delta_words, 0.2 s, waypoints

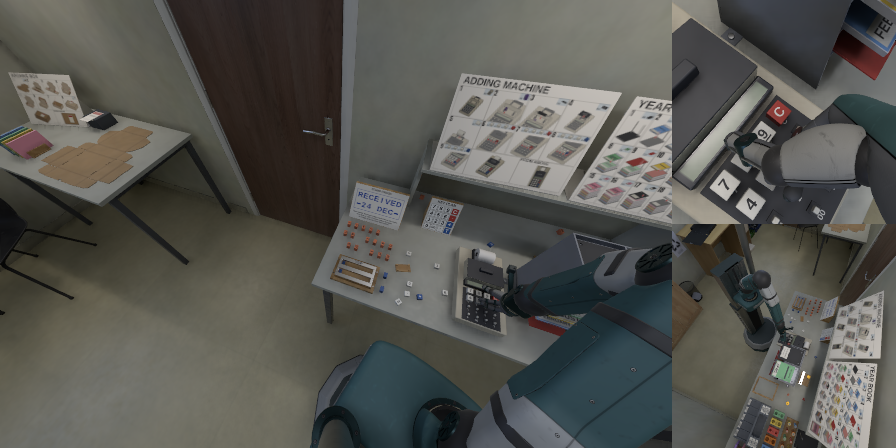R 501 781 240, -40 83 38, 83 51 -24, 0, tips 64 45 113, 20 47 121, 5 37 105. Base. Camera 851, 0 81 59, 100 0 0

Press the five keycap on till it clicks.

R right 1 down 13 cw 1t500500500i500501500m500500500 B499500500
